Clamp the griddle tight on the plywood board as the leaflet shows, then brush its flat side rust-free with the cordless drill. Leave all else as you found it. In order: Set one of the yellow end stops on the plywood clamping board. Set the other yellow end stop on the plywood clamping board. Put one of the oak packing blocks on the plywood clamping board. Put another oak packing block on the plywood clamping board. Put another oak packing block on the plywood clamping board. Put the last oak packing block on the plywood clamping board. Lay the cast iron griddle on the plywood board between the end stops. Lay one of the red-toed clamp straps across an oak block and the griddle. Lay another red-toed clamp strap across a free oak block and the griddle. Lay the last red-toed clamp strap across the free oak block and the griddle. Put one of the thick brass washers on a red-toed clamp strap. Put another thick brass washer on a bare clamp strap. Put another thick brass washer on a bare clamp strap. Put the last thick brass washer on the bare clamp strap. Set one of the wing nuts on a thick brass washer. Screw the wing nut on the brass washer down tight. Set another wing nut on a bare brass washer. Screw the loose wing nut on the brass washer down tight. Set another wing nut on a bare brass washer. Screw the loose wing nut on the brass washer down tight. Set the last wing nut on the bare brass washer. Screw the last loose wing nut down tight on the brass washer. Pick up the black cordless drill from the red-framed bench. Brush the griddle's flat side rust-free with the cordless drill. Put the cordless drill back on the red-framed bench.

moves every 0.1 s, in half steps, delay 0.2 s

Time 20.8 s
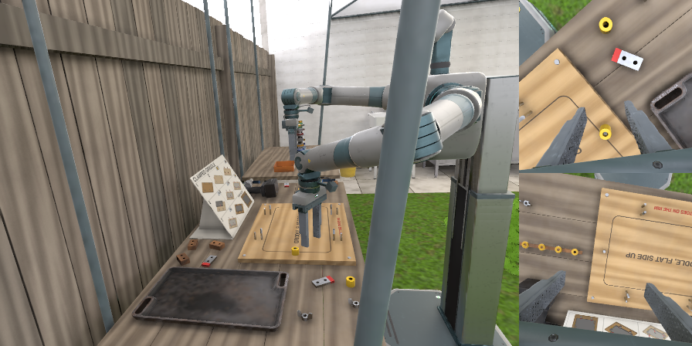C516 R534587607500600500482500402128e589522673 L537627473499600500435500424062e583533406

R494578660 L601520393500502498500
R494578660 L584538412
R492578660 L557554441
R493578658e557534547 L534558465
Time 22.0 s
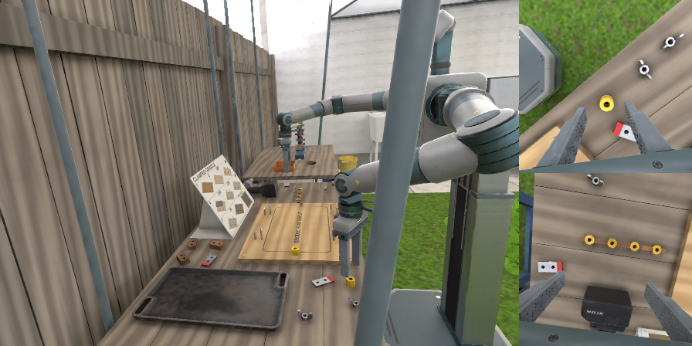C516 R531615661500600500482500402128e610536693 L557638450500600500434500425062e607535391

hold
hold
hold
R504496501
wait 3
L502512500500500500482
L502526500
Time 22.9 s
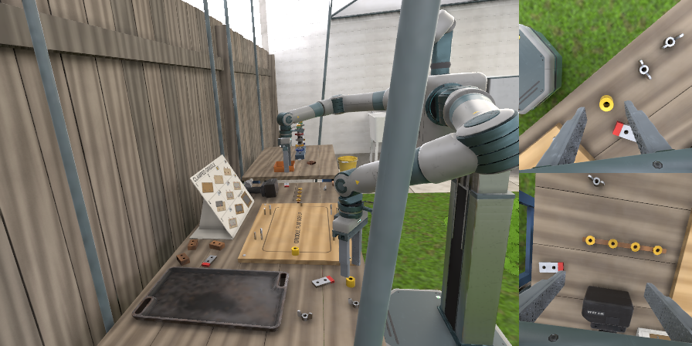C516 R532614662500600500482500402128e610535693 L557638450500600500434500425062e607535391

L502536500
L500540500
L502542498
L502540498e481508509
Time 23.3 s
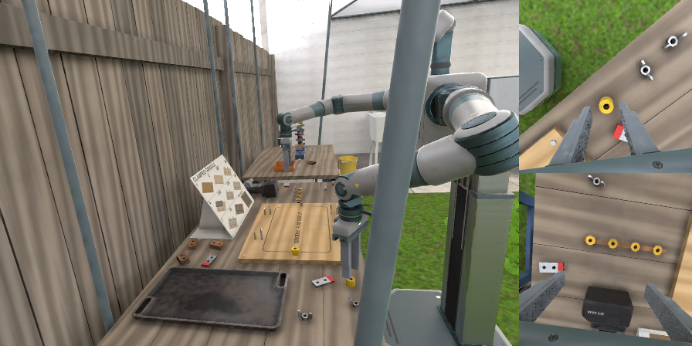C516 R532614662500600500482500402128e610535693 L557641450500600500434500425044e606536391

L502528498e483504509
hold
hold
L502500500500500502475
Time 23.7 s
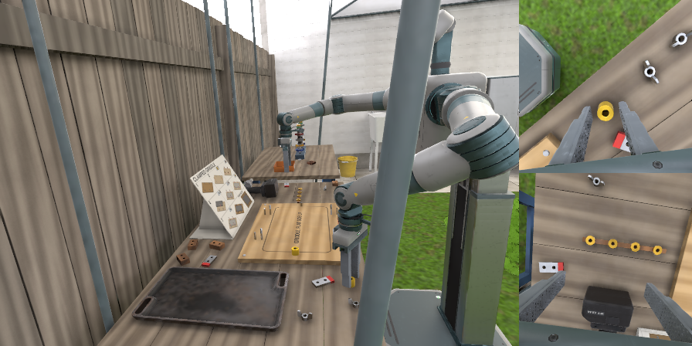C516 R532614661500600500482500402128e610535693 L557648450500600500434500425044e604538393

hold
hold
L502498502
hold
